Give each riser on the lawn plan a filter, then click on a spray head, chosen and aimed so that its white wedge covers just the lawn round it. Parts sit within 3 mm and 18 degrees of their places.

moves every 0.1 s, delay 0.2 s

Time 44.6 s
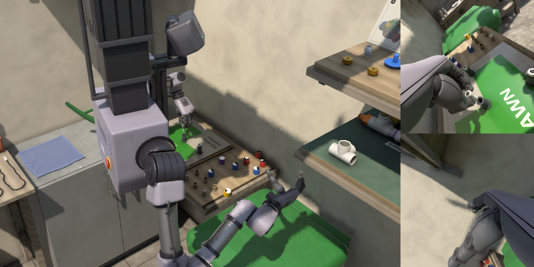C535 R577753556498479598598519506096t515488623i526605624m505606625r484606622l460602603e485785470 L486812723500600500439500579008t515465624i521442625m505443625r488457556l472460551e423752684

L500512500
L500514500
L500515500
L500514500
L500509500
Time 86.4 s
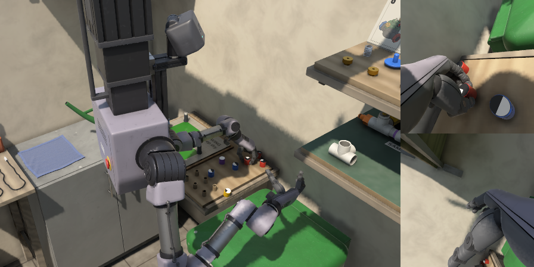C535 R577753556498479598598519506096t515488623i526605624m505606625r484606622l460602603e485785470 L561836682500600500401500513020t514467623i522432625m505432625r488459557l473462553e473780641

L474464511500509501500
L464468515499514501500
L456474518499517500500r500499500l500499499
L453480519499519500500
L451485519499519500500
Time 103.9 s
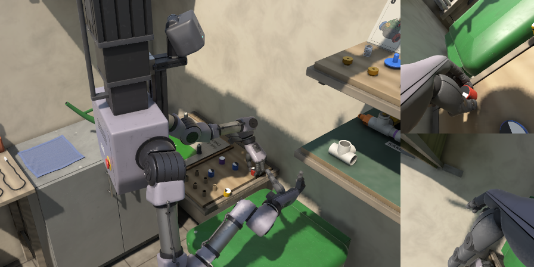C535 R577753556498479598598519506096t515488623i526605624m505606625r484606622l460602603e485785470 L568837663500600500439500579021t515470624i522435625m505434626r489460565l473463558e492765641

Lt507454473i498526489m500527486r500500497l500500498
Lt506461480i498521492m500524488l500500498
Lt505467485i499517494m500520491r500500497l500500498
Lt504470487i499515495m500518492l500500498
L500498500t505468486i499516495m500519492r500499497l500499498
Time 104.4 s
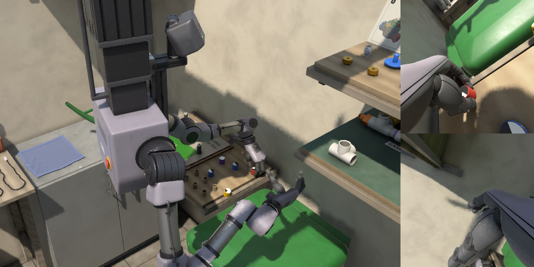C535 R577753556498479598598519506096t515488623i526605624m505606625r484606622l460602603e485785470 L568837663500600500439500579020t514470624i522436625m505434625r489460561l473462555e492765641

L501489501t505464484i499518494m500521491l500499498
L499478501500499500500t505464483m500521490r500499498l500499498
L494466504500495500500i498519493r500499498
L486461507500490500500t506461481i498520492m500523489r500499499l500499499
L476461513500485500500t506457477i498523491m500525487r500498499
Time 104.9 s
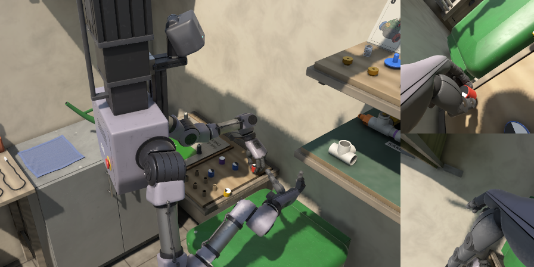C535 R577753556498479598598519506096t515488623i526605624m505606625r484606622l460602603e485785470 L568830663500600500438500578020t515470624i522436625m505434626r488459557l473461552e491767641

L467465518499482500500t507453473i498525489m500527485l500499499
L460473522499481500500t508452471i498526489m500528485
L456480524499481500500
L454486525499481501500
L452489526500480501500
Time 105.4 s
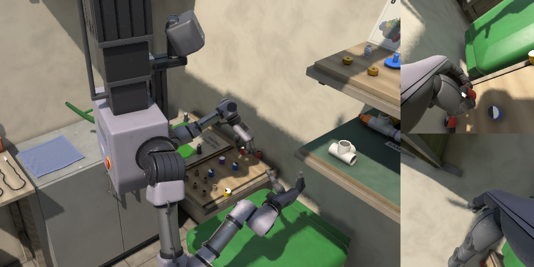C535 R577753556498479598598519506096t515488623i526605624m505606625r484606622l460602603e485785469 L553812672501600501418500557020t513469624i522437625m505434626r488457556l472460551e471779644

L453493526500481500500
L452496526499481500500
L452499526499481500500
L453500526500481500500
L456502525500483500500t509454473i498524490
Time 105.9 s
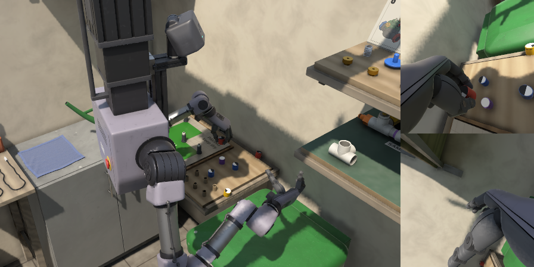C535 R577753556498479598598519506096t515488623i526605624m505606625r484606622l460602603e485785469 L528808686500600500403500525020t513469624i522437625m505434626r488457556l472460551e438780658

L460503522500486500500t508460480i498520492m500524488l500499500
L468504518500491500500t508464483i499518493m500522489
L477505512500496500500
L488503507
hold
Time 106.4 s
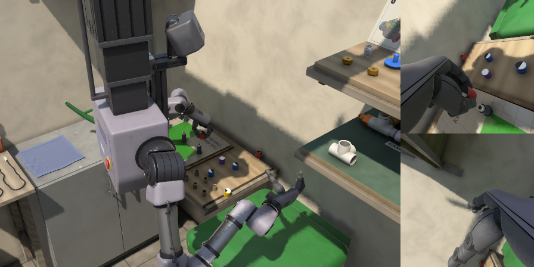C535 R577753556498479598598519506096t515488623i526605624m505606625r484606622l460602603e485785469 L506810697500600500400500501020t516470624i522436625m505434625r488457556l472459551e404756675

hold
Lt503464483m500521490
L499502500
L498511499
L498520499499499500500
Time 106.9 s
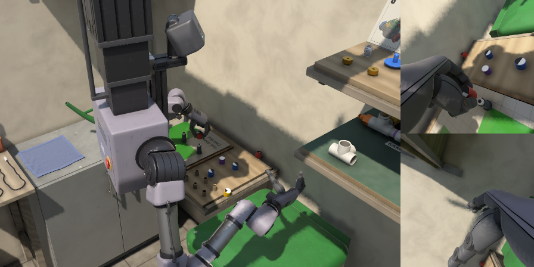C535 R577753556498479598598519506096t515488623i526605624m505606625r484606622l460602603e485785470 L505810698500600500400500500020t517470624i522436625m505434625r488457556l472459551e403754676

L499524499
L499522499
L499518500
L500515500
L500512500
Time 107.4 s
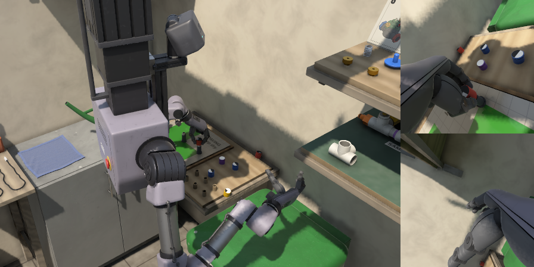C535 R577753556498479598598519506096t515488623i526605624m505606625r484606622l460602603e485785470 L504821698500600499400500500020t516470624i522436625m505434625r488457556l472459551e405764669

L498511499
L496509499t504459479i498521492m500523489
Lt505455475i498523490m500525487
L497507499500500501500t506452471i498525489m500527485
hold
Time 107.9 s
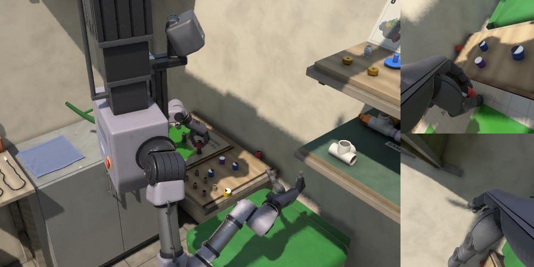C535 R577753556498479598598519506096t515488623i526605624m505606625r484606622l460602603e485785470 L505823698501600500400501500019t516470624i522436625m505434625r488457556l472459551e406766667

L497507499
L495511499
L494515498
L493517497t507452470i498525489m500526487
L493517497
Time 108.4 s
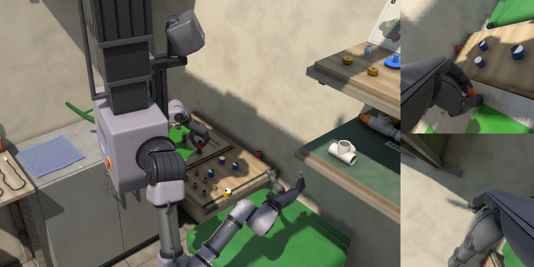C535 R577753556498479598598519506096t515488623i526605624m505606625r484606622l460602603e485785470 L505824698501600500400501500019t516469624i522437625m505434625r488457556l472459551e406766666

L492516498
L493515498
L495511499
L497506500
L498502501
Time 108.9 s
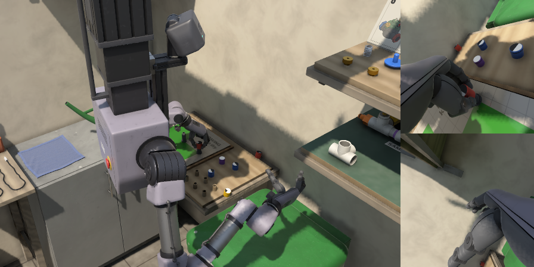C535 R577753556498479598598519506096t515488623i526605624m505606625r484606622l460602603e485785470 L504825697502600501400502500018t516468623i522437624m505434624r488457556l472459551e405767665

L499499501
L500499501
hold
hold
Lt505462482i498519493m500521491
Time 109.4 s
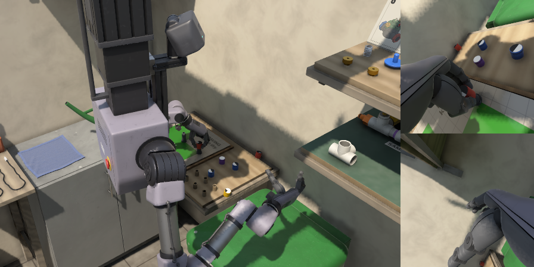C535 R577753556498479598598519506096t515488623i526605624m505606625r484606622l460602603e485785470 L505825697500600500400500500019t515469623i522437625m505433625r488457556l472459551e407767666

Lt501486496i499507498m500508498
Lt500501500i500499500m500501500
L499500501m500499500
hold
Lt500500499i500500499m500499499
Lt500502499i500498499m500498499
Lt500506500i500495500m500495500r500501503l500501502
L500498500t500506501i501493501m500494501r500503506l501502505
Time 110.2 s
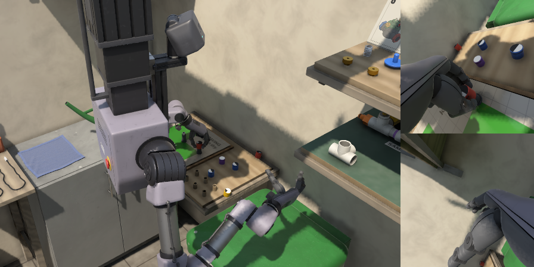C535 R577753556498479598598519506096t515488623i526605624m505606625r484606622l460602603e485785470 L504825698500600500400500500025t516472624i522434625m505431625r488457556l472459551e407767666

L500488500t499507501i501491501m500494501r500503506l501503505
L503479500i500495501m500497500r500502506l500502505
L517477499503505500500i500499500m500500499r500500504l500501504
L534482497506510499500i500502500m500502500r500500503
L547490494510516498500m500502500r500500502
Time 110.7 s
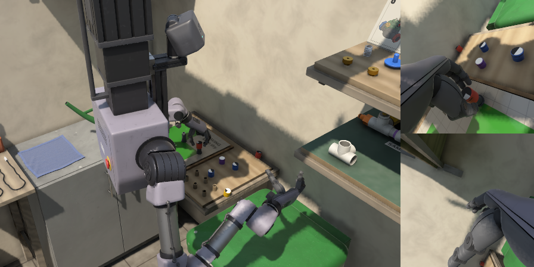C535 R577753556498479598598519506096t515488623i526605624m505606625r484606622l460602603e485785470 L505819698500600501400500500041t515480624i523424626m505424625r489460563l473462557e408765669

L552496494514521498500l500500501
L553499494516524497500
L553500494515525495500
L552502494515525494500
L550503495514524493500
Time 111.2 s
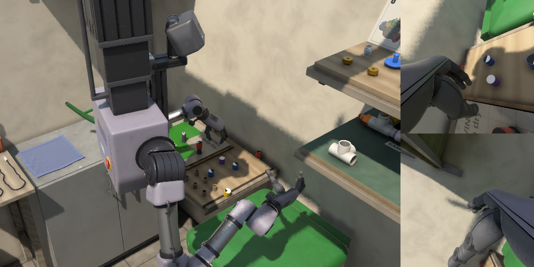C535 R577753556498479598598519506096t515488623i526605624m505606625r484606622l460602603e485785470 L528815696506598519405500530040t515481624i523426626m505426625r489460566l473463559e432780659

L551505495514524491500
L550507496513524490500
L548511496511523489500
L544514498509520490500
L534515498507514493500
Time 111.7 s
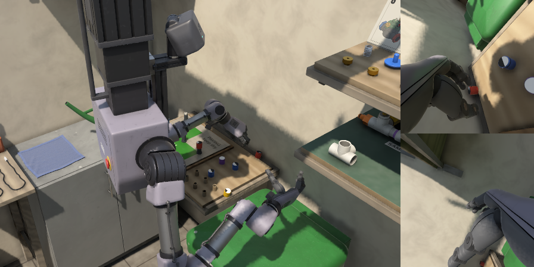C535 R577753556498479598598519506096t515488623i526605624m505606625r484606622l460602603e485785470 L556817694532589534427500568040t515481624i523426626m505426625r489460566l473463560e459781650

L523514498504507496500
L511510499
hold
L500500501500500500500
hold
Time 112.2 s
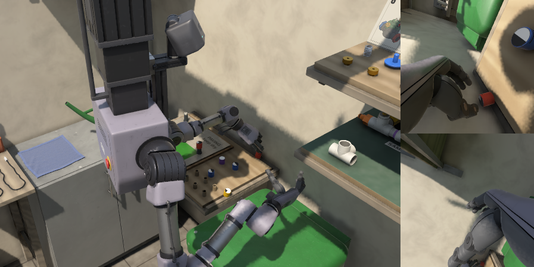C535 R577753556498479598598519506096t515488623i526605624m505606625r484606622l460602603e485785470 L572823692548581533443500582040t515481624i523426626m505426625r489460566l473463560e474775649

hold
L502511503
L505522505
L507525506
L508521506
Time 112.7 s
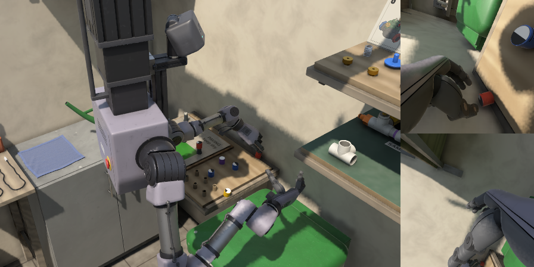C535 R577753556498479598598519506096t515488623i526605624m505606625r484606622l460602603e485785470 L573826693548581533443500582040t515481624i523426626m505426625r489460566l473463560e477773650

L506517505
L505512504t500499500i500502500m500502500
L503508502t500497500
L502504501t501488498i500506499m500505499r500500498l500500498
Lt501500500i500501500m500501500r500500501l500499500
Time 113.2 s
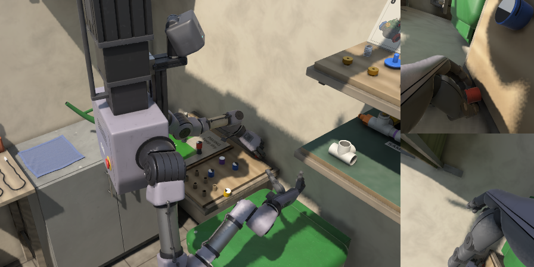C535 R577753556498479598598519506096t515488623i526605624m505606625r484606622l460602603e485785470 L576836696548581533443500582038t515480624i523427626m505427625r489460566l473463560e485764652

Lt500502500r500500501l500500501
Lr500500501l500500501
Lt500498500i500503500m500503500
Lt500493500i500505500m500505500
Lt500496500i499505500
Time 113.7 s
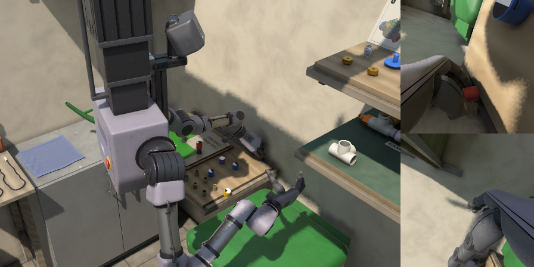C535 R577753556498479598598519506096t515488623i526605624m505606625r484606622l460602603e485785470 L576836696548581533443500582034t515478624i523429625m505428625r489460566l473462560e486764653

Lt500497500i499505500m500505500
Lt500501500i500501500m500501500
Lt501490498i500505499m500504499r500500498l500500499
Lt502480494i499508497m500507497r500500497l500500497
Lt502475491i499512496m500511495r500500497
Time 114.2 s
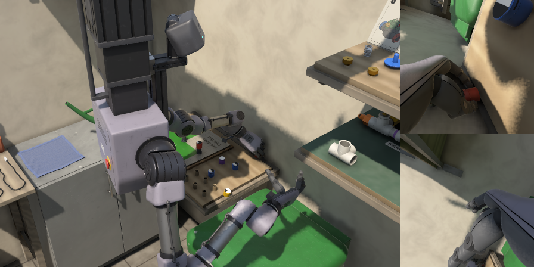C535 R577753556498479598598519506096t515488623i526605624m505606625r484606622l460602603e485785470 L576836696548581533443500582025t515474624i522434626m505434625r489460566l473462559e486764653

Lt502477492r500500497l500500497
Lt502477492i499513496m500512495r500500497l500500498
Lr500500497l500500498
Lr500500497l500500498
hold
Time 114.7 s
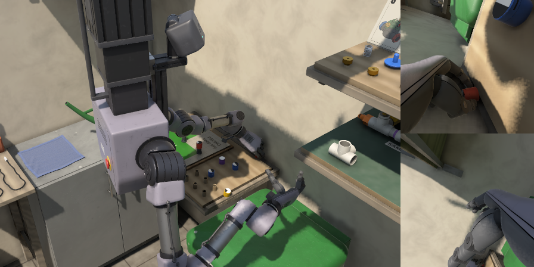C535 R577753556498479598598519506096t515488623i526605624m505606625r484606622l460602603e485785470 L576836696548581533443500582022t515471624i522434625m505434625r489460561l473462555e486764653

L498496499500500499500r500499497l500499498
L494488497501499498500
L485488493503496496500
L475492488506493494500r500499499l500499498
L468499485507491492500
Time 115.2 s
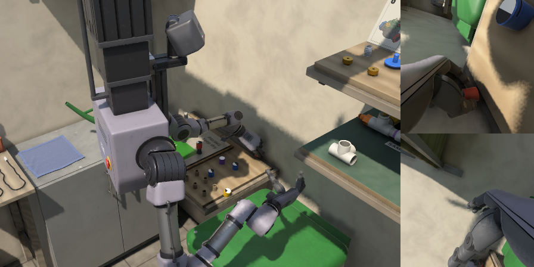C535 R577753556498479598598519506096t515488623i526605624m505606625r484606622l460602603e485785470 L574832695550579536441500581022t515471624i522435625m505434625r488459557l473461553e477772650

L466502484507490490500
L472506487506492492500
L481512492504495495500
L492512497t501488497i499507498m500506498
L497507499501499499500t500501500i500501500m500501500
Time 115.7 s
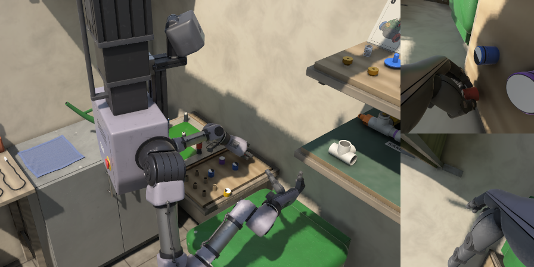C535 R577753556498479598598519506096t515488623i526605624m505606625r484606622l460602603e485785470 L559834689553568551431500572022t515471624i522435625m505434625r488458556l472461551e453788638

Li500499500m500499500
hold
Lt500499500i500499500m500499500
Lt500501500i500499500m500499500
Lt500504500i500495500m500495500
Li500496500m500496500
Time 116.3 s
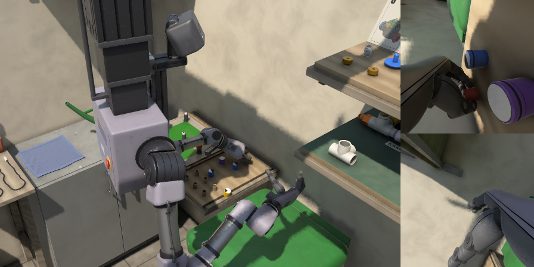C535 R577753556498479598598519506096t515488623i526605624m505606625r484606622l460602603e485785470 L559836688553567552430500571027t515474624i522433625m505432625r488458556l472461551e452788637

Lm500498500r500501503l500501503
Li500499500r500501505l500501504
Lr500502506l500502505
Lr500501506l500501505
Ll500500504
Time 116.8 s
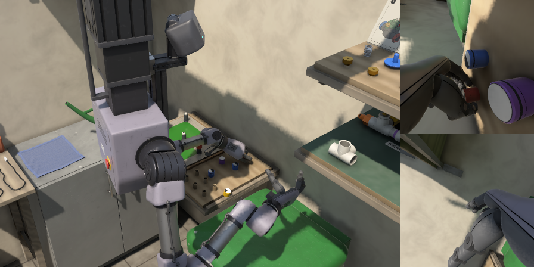C535 R577753556498479598598519506096t515488623i526605624m505606625r484606622l460602603e485785470 L559836688553567552430500572034t515478624i523428625m505428625r489459560l473462554e452788637

Lr500500503l500500503
hold
L500494500t500502501i500498500m500498500
L500484500
L500478500499496501500m500498500
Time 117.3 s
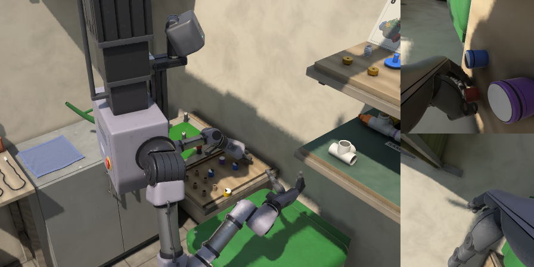C535 R577753556498479598598519506096t515488623i526605624m505606625r484606622l460602603e485785470 L559836688553567552430500572035t515478624i523428625m505429625r489460566l473463559e452788638

L501479500497489503500
L503485499495482504500
L504491499493477505500
L503495499492474505500
L503496500492474504500
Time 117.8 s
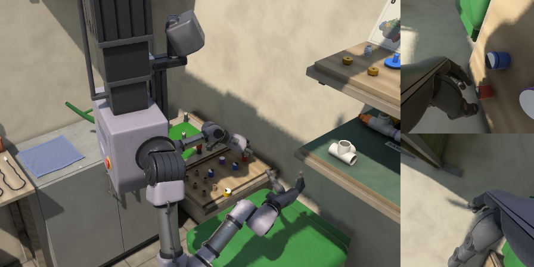C535 R577753556498479598598519506096t515488623i526605624m505606625r484606622l460602603e485785470 L559827688543571556421500561039t514480625i523426625m505426625r489460566l473463559e453789634

L503497500492474503500
L503497500491473503500
L503497500490473502500
L503497501491474501500
L502497502491473500500
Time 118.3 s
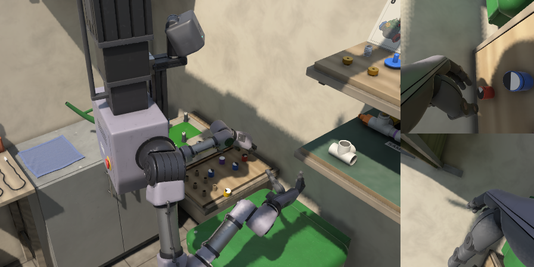C535 R577753556498479598598519506096t515488623i526605624m505606625r484606622l460602603e485785470 L559825688508583555401500514039t514480625i523426625m505426625r489460566l473463559e465788624

L502497501491474498500
L502497501491474497500
L501498501490474497500
L501497502491473496500
L501497503491473495500
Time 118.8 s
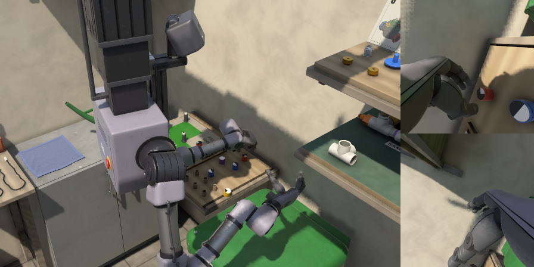C535 R577753556498479598598519506096t515488623i526605624m505606625r484606622l460602603e485785470 L559824688488591540404501471039t514480625i523426625m505426625r489460566l473463559e473785622

L500498502492474495500
L500497502493474494500
L500497501493474493500
L500497501494474492500
L500498502495474492500
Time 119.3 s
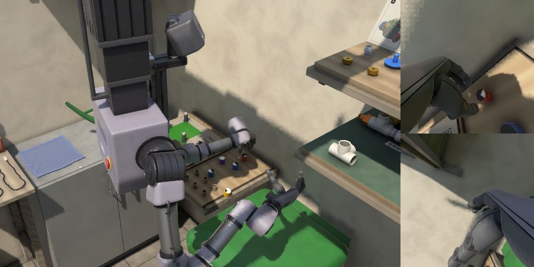C535 R577753556498479598598519506096t515488623i526605624m505606625r484606622l460602603e485785470 L559823689483597518429500429039t514480625i523426625m505426625r489460566l473463559e480781624

L500498501496474491500
L500497501496474491500
L499497501497474491500
L500497502498480493500
L500499501499490497500
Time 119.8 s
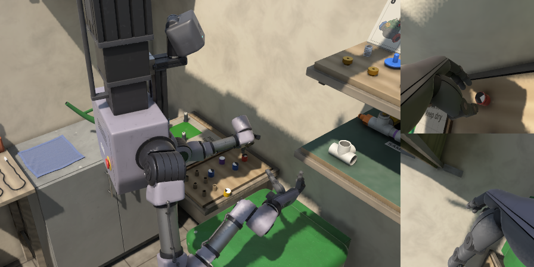C535 R577753556498479598598519506096t515488623i526605624m505606625r484606622l460602603e485785470 L559822689494600502469500405039t514480625i523426625m505426625r489460566l473463559e483778624

L500500500500497499500
hold
hold
L501512501
L501525501
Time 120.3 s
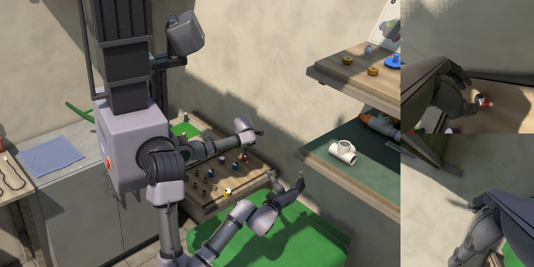C535 R577753556498479598598519506096t515488623i526605624m505606625r484606622l460602603e485785470 L560821689500600500488500401039t514480625i523426625m505426625r489460566l473463559e485777624

L500532501
L500531500t501497500i500502500m500502500
L501524500t501495499m500501500
L501515500t501487497i500506499m500505498r500500498l500500499
L500506500t500499500i500502500m500502500r500500501l500499500
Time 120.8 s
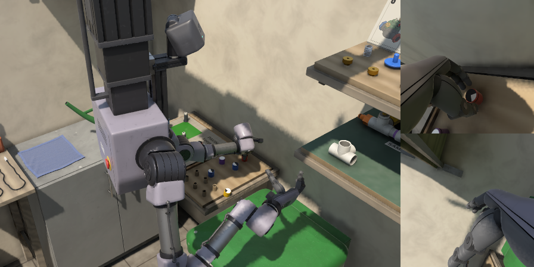C535 R577753556498479598598519506096t515488623i526605624m505606625r484606622l460602603e485785470 L560833689500600500488500401038t515479625i523427625m505427625r489460566l473463559e485777625

Lt500494499i500503499m500503499r500500499l500500499
L500501500t500506501i500499500m500500501r500500501l500500501
Lt500502501i500501501
Lt500503501i500504501m500503501
Lm500505500
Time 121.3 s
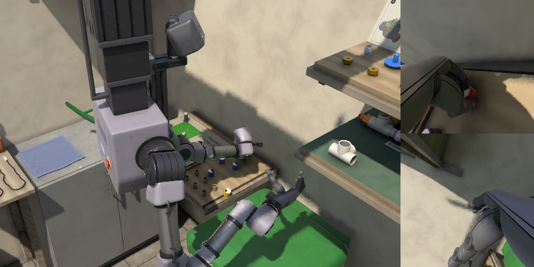C535 R577753556498479598598519506096t515488623i526605624m505606625r484606622l460602603e485785470 L560837689500600500487500401027t515472624i522431625m505430624r489460565l473462559e486776626

Li499507500m500505500
Lm500505500
Lt500498500i500502500m500501500
Lt502477493i499510496m500508496r500500499l500500498
Lt505458482i498519492m500517492r500500497
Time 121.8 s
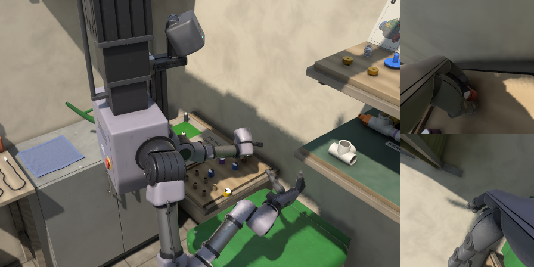C535 R577753556498479598598519506096t515488623i526605624m505606625r484606622l460602603e485785470 L560837689500600500487500401025t515476625i522437626m505435626r489460566l473462560e486776626

Lt507449471i498526487m500523487l500500497
Li498527487m500524487r500500497
Li498528487m500525487r500500497l500500498
Lt508454475i498526489m500524488r500500497l500500498
Lt508458479i498524490m500521490r500500497l500500498
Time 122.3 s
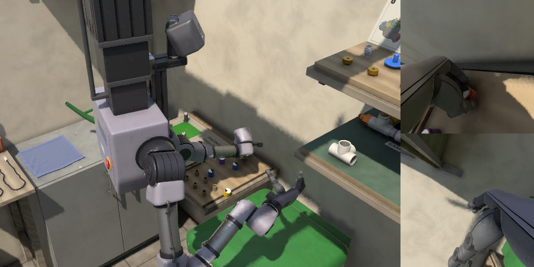C535 R577753556498479598598519506096t515488623i526605624m505606625r484606622l460602603e485785470 L560837689500600500487500401020t513471624i522438625m505436625r489460562l473462557e486776626

L500498500t509456477m500523488r500499497l500500498
L500489500t510452472i498527487m500525486r500499497l500499498
L499478501t509451471i498528487m500526486l500499498
L494467507500502500500t509451471r500499498l500499498
L487461514500504500500
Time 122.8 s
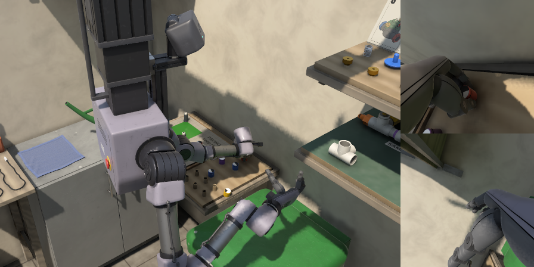C535 R577753556498479598598519506096t515488623i526605624m505606625r484606622l460602603e485785470 L560835689500600500487500401020t514471624i522437625m505436625r488459558l473462554e485777626

L478464524500506501500
L472469531500508501500r500498500l500499499
L468477535500509500500
L466481537500509500500
L465485539500508500500
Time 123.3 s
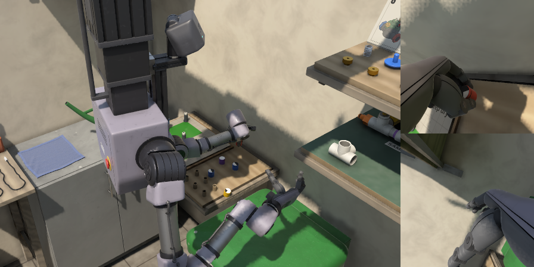C535 R577753556498479598598519506096t515488623i526605624m505606625r484606622l460602603e485785469 L550816700500600500478500403020t514471624i522437625m505436625r488457556l472461551e475781634

L465488540500508500500
L464491539500509500500
L463493540500509501500
L463494541500509500500
L465496540500508500500
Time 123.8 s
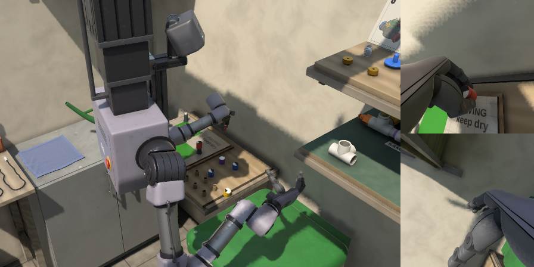C535 R577753556498479598598519506096t515488623i526605624m505606625r484606622l460602603e485785469 L534810719500600500464500407020t514471624i522437625m505436625r488457556l472460551e460781649

L463497540500508500500
L464498539500508500500
L463499540500509500500t510451471
L464499540500509499500
L464500540500509499500
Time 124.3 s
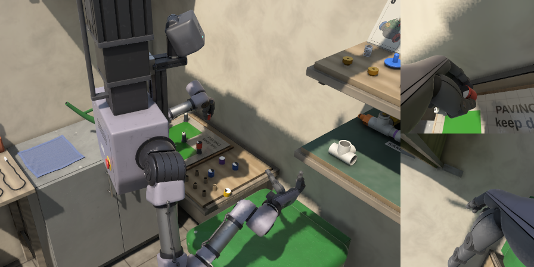C535 R577753556498479598598519506096t515488623i526605624m505606625r484606622l460602603e485785469 L513808742499600500448500415020t514471624i522437625m505436625r488457556l472460551e436770671

L464501539500508500500
L466503537500507500500
L469503534500505500500
L475503528501503500500
L482503520
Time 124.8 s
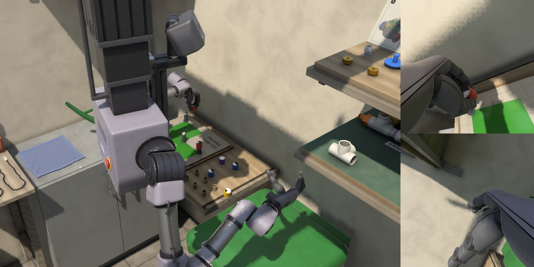C535 R577753556498479598598519506096t515488623i526605624m505606625r484606622l460602603e485785470 L496809761500600499437499423020t515471624i522437625m505436625r488457556l472460551e428759680

L490503510
L497501503500500500500
hold
hold
L501511500
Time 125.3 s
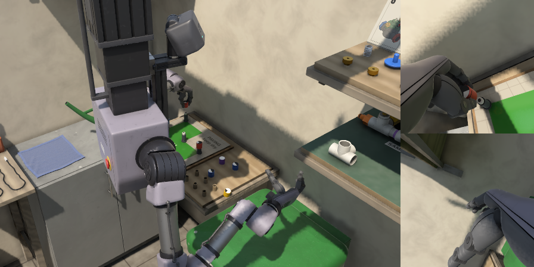C535 R577753556498479598598519506096t515488623i526605624m505606625r484606622l460602603e485785470 L488810770500600500434500424020t515471624i522437625m505436625r488457556l472460551e430755683

L502521499
L502525498
L501521500
L500519501
L500516500
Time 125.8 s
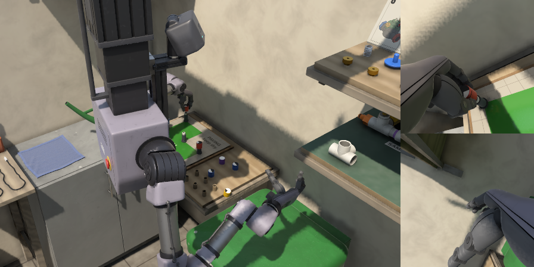C535 R577753556498479598598519506096t515488623i526605624m505606625r484606622l460602603e485785470 L488817770500600500434500424020t515471624i522437625m505436625r488457556l472460551e434757681

L499514498
L498513497
L499511496
hold
hold
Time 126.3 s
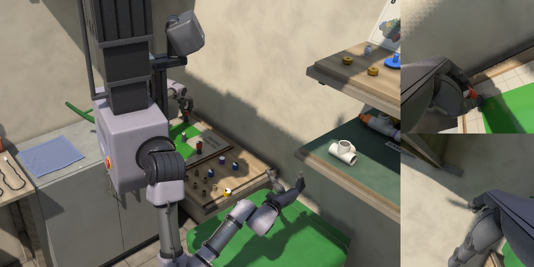C535 R577753556498479598598519506096t515488623i526605624m505606625r484606622l460602603e485785470 L489823770500600501434501425020t515471624i522437625m505436625r488457556l472460551e438759680

L498515494
L497520491
L497523490t507450470m500524487
L496523489
L496523488
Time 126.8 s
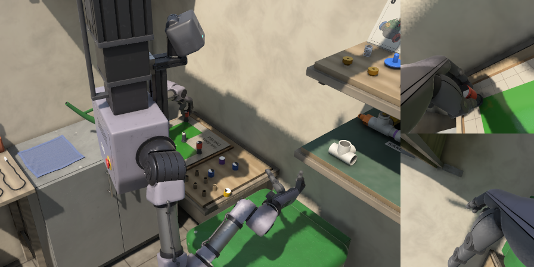C535 R577753557498479598598519506096t515488623i526605624m505606625r484606622l460602603e485785470 L489825770501600502434502425020t515472624i522438625m505436624r488457556l472460551e438760679

L496521489
L497515492
L498508495
L499503497
L499499499
